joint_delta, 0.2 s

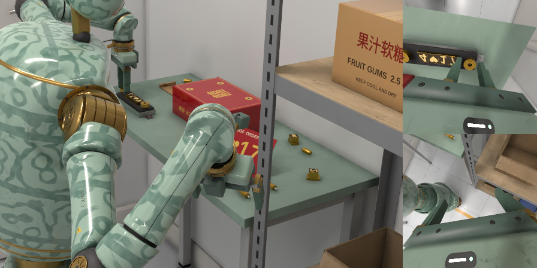R joints -9 57 65 134 -122 137 -75, 324 -387 981, 32 43 -84, 80 -60 0, 110. L joints 70 107 -71 100 -109 90 156, 330 606 849, -1 0 -100, -15 99 0, 37. Torso joints 208. Base. Camera -57 -1398 1581, 28 87 -40, 95 -30 2

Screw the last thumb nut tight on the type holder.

L500501499502499498501468 B500500500
